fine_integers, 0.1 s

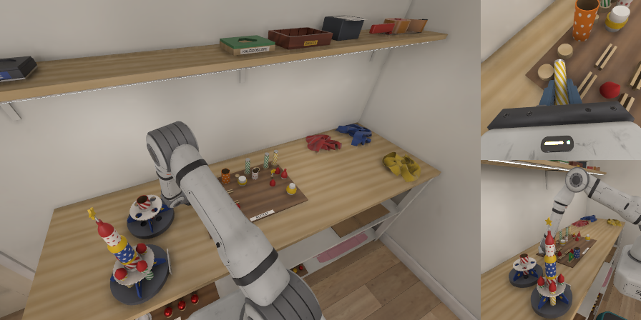R 658 25 807, 45 -54 -71, -76 -65 1, 23. Camera 0 115 1586, 68 -31 -66, -42 -91 0
65811,2501,80720,23926,-11050,9843,2304

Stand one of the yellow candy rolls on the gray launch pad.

65829,2464,82606,23924,-11053,9853,1814
